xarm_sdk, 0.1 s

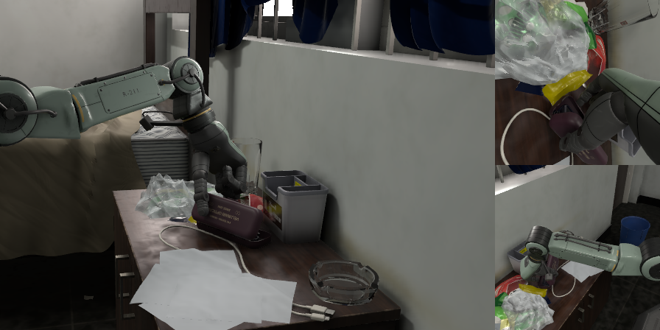R 660 185 39, -8 -57 -82, 78 48 -40, 46, tips 20 11 151, 20 99 152, 8 53 78, -13 49 70. Camera 373 -819 394, 31 92 -24, 95 -31 4
arm.set_servo_cartesian([660.0, 184.8, 38.9, -153.7, 24.1, 133.0])
arm.set_gripper_position(339)
arm.move_thumb(20.1, 10.7, 151.1)
arm.move_index(20.0, 98.9, 151.8)
arm.move_middle(7.8, 52.5, 78.5)
arm.move_ring(-13.2, 49.1, 70.1)

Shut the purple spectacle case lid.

arm.set_servo_cartesian([663.6, 187.0, 40.4, -151.6, 23.7, 133.8])
arm.set_gripper_position(292)
arm.move_thumb(20.1, 16.0, 150.0)
arm.move_index(20.5, 94.4, 150.8)
arm.move_middle(7.8, 53.0, 76.8)
arm.move_ring(-13.2, 50.1, 68.1)
